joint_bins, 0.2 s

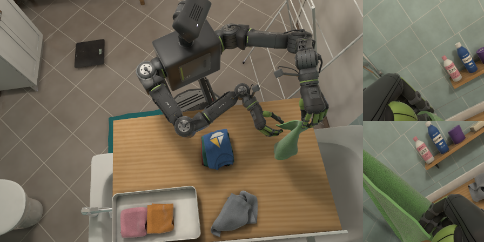R joints 81 -5 -82 94 5 -90 160, 534 197 1076, 63 72 -29, 75 -66 0, 26, tips 15 26 124, 21 67 125, 4 67 125, -12 67 121, -27 69 109. L joints 108 43 -63 82 74 -69 27, 611 202 1274, 44 -21 -87, -85 22 -48, 0, tips 14 -41 125, 22 -53 126, 4 -50 126, -13 -47 122, -28 -49 109. Torso joints 360. Base. Camera 805 -252 2248, -38 6 -92, 41 90 -11

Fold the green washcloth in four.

128 128 128 128 128 128 128 53 128 129 128 128 125 128 128 124 128 128 125 128 128 125 128 128 128 128 128 128 128 128 0 128 128 128 128 128 128 128 128 128 128 128 128 128 128 128 128 128 128 128
